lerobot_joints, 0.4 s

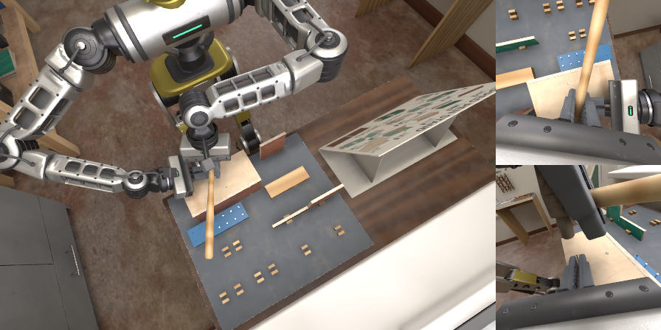R joints 55 70 -85 119 -40 25 -85, 360 -100 113, 16 91 -38, 98 -17 0, 5. L joints 92 3 -89 100 -106 84 72, 392 -102 179, 29 -15 -94, -45 -89 1, 12. Torso joints 387. Base. Camera 638 -88 806, -33 11 -94, 47 88 -6
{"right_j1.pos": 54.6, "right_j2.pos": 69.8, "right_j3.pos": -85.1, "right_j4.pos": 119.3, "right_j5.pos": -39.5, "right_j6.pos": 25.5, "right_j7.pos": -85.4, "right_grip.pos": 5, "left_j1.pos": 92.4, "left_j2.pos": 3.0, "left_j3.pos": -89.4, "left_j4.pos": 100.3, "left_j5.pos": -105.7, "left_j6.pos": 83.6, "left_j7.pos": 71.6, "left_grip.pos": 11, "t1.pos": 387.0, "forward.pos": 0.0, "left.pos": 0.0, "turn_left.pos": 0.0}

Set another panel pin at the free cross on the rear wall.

{"right_j1.pos": 54.8, "right_j2.pos": 70.4, "right_j3.pos": -85.1, "right_j4.pos": 119.3, "right_j5.pos": -39.6, "right_j6.pos": 26.2, "right_j7.pos": -85.0, "right_grip.pos": 7, "left_j1.pos": 92.5, "left_j2.pos": 3.0, "left_j3.pos": -89.3, "left_j4.pos": 100.4, "left_j5.pos": -105.7, "left_j6.pos": 83.7, "left_j7.pos": 71.6, "left_grip.pos": 0, "t1.pos": 387.1, "forward.pos": 0.0, "left.pos": 0.0, "turn_left.pos": 0.0}
